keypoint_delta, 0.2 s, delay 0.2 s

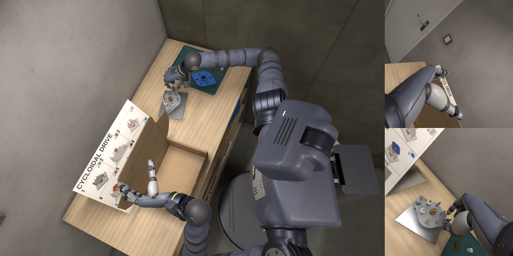R -208 1065 683, -6 100 0, -99 -6 12, 9, tips 15 29 124, 15 65 126, 7 43 72, -10 41 65, -22 39 59. L -254 749 180, -51 5 86, 82 -27 51, 96, tips 15 12 123, 21 -106 124, 4 -106 125, -13 -107 122, -28 -104 102. Base. Camera 1198, -10 91 40, 99 11 0

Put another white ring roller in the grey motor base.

R509504553499500495504501512t499500500i500499500m499500501r500499500l500500500 L500500500 B500500500
